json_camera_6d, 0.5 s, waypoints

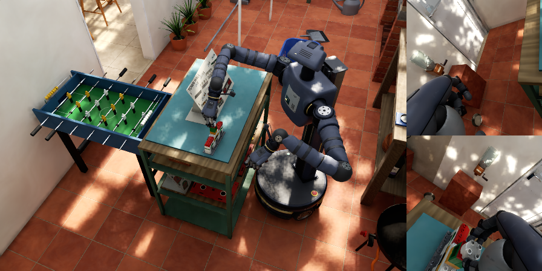R 55 -70 1870, 8 67 74, -43 69 -58, 23, tips 15 27 124, 23 65 126, 5 65 125, -10 43 56, -22 42 51. L 265 150 1686, 7 65 76, 94 -29 16, 35, tips 15 -12 111, 15 -81 112, 6 -43 74, -10 -40 66, -21 -39 59. Base. Camera 2437, -7 -65 -76
{"right": {"position": [0.055, -0.070, 1.870], "rotation": [0.897, 0.272, -0.348, -0.434, 0.690, -0.579], "gripper": 0.023, "thumb": [0.015, 0.027, 0.124], "index": [0.023, 0.065, 0.126], "middle": [0.005, 0.065, 0.125], "ring": [-0.010, 0.043, 0.056], "little": [-0.022, 0.042, 0.051]}, "left": {"position": [0.265, 0.150, 1.686], "rotation": [-0.329, -0.703, 0.631, 0.942, -0.294, 0.164], "gripper": 0.035, "thumb": [0.015, -0.012, 0.111], "index": [0.015, -0.081, 0.112], "middle": [0.006, -0.043, 0.074], "ring": [-0.010, -0.040, 0.066], "little": [-0.021, -0.039, 0.059]}, "base": [0.000, 0.000, 0.000]}

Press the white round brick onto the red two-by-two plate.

{"right": {"position": [0.055, -0.071, 1.869], "rotation": [0.896, 0.272, -0.351, -0.434, 0.700, -0.567], "gripper": 0.030, "thumb": [0.015, 0.022, 0.124], "index": [0.024, 0.069, 0.126], "middle": [0.005, 0.069, 0.125], "ring": [-0.010, 0.043, 0.056], "little": [-0.022, 0.042, 0.051]}, "left": {"position": [0.262, 0.151, 1.687], "rotation": [-0.329, -0.703, 0.630, 0.941, -0.296, 0.162], "gripper": 0.036, "thumb": [0.015, -0.012, 0.111], "index": [0.015, -0.081, 0.112], "middle": [0.006, -0.043, 0.073], "ring": [-0.010, -0.040, 0.066], "little": [-0.021, -0.039, 0.060]}, "base": [0.000, 0.000, 0.000]}
